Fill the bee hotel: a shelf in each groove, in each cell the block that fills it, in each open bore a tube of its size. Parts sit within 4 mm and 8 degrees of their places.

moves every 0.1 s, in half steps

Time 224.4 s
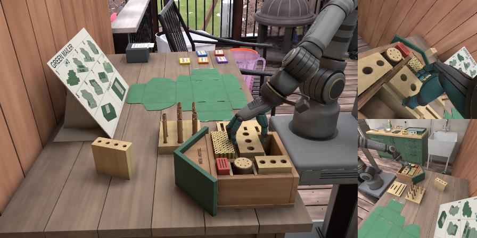C530 R538611420501600503400501499058t513503605i518573605m503573605e612533476

R498486502t500497500i500505500
Rt500499500i500503500m500503500
R498496500
hold
hold
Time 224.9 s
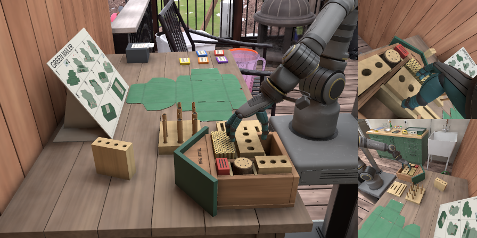C530 R538609420501600503400501499065t513501605i518578605m503578605e613534477

R487488504500492500500
R471476507502484502500t500503500i500497500m500497500
R447474513504472501500t500505500i500495500m500495500
R428480516507464503500i500495500m500495500
R413486516507458503500t500501500i500499500m500499500
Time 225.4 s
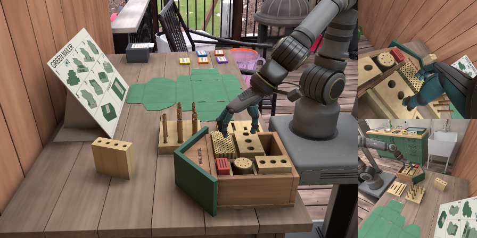C530 R531606422500600505401500485057t513504605i518573605m503574605e611533477

R407492515509454505500t500508500i500495500m500497500
R403494514507454507500t500502500i500499500m500498500
R401496512507454507500t500505500i500496500m500497500
R397498513507454507500t500498500i500501500m500499500
R394500511506454509500
